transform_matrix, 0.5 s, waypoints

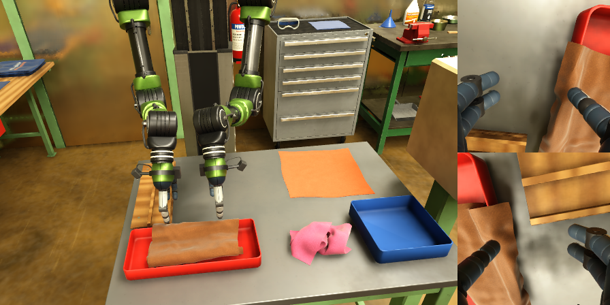R 636 -51 922, -1 -1 -100, -100 -3 1, 75, tips 0 -47 146, 12 46 147, -12 45 147. L 619 88 921, -1 0 -100, 99 15 -1, 75, tips 0 47 146, 12 -46 147, -12 -45 147. Base. Camera 1353 162 1560, -84 -4 -54, -3 100 -4
right matrix: 0.033 -0.999 -0.006 0.636 -0.999 -0.033 -0.009 -0.051 0.009 0.007 -1.000 0.922; gripper: 0.075; thumb: 0.000 -0.047 0.146; index: 0.012 0.046 0.147; middle: -0.012 0.045 0.147
left matrix: -0.152 0.988 -0.010 0.619 0.988 0.152 0.000 0.088 0.002 -0.009 -1.000 0.921; gripper: 0.075; thumb: 0.000 0.047 0.146; index: 0.012 -0.046 0.147; middle: -0.012 -0.045 0.147
base: 0.000 0.000 0.000

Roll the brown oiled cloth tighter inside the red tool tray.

right matrix: 0.028 -0.998 -0.052 0.640 -1.000 -0.028 -0.009 -0.047 0.008 0.052 -0.999 0.918; gripper: 0.091; thumb: 0.000 -0.055 0.146; index: 0.012 0.054 0.147; middle: -0.012 0.054 0.147
left matrix: -0.152 0.987 -0.058 0.623 0.988 0.152 -0.001 0.088 0.007 -0.057 -0.998 0.917; gripper: 0.093; thumb: 0.000 0.056 0.146; index: 0.012 -0.055 0.147; middle: -0.012 -0.055 0.147
